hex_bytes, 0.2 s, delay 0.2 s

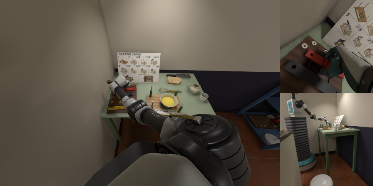R -159 658 626, 1 100 -1, -6 1 100, 41, tips 15 19 124, 21 75 125, 4 74 125, -12 76 122, -28 78 109. Base. Head -36 49. Camera 1548, 0 75 66, 100 0 0

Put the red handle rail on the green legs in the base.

800800800800800800A097FF8447FF8007CC8008017D77FC8007BE8017FF7CF800800800800800800
